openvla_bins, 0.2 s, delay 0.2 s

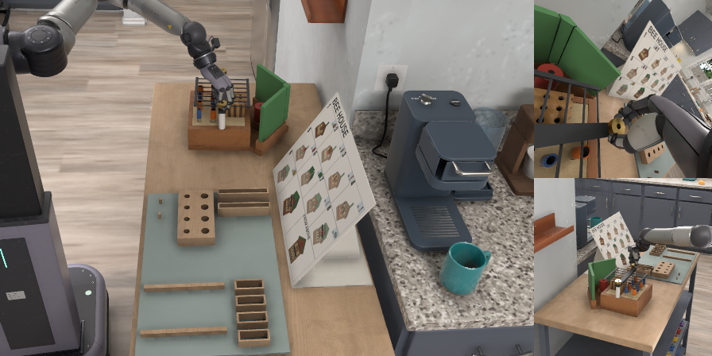R -125 -208 1644, -6 75 65, 76 46 -46, 19, tips 11 23 104, 20 55 106, 5 54 105, -8 36 47. Base. Camera 1897, 6 -76 -65

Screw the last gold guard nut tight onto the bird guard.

128 128 128 124 189 180 13 129 128 128 128 128 128 128 128 128 128 128 128 128 128 128
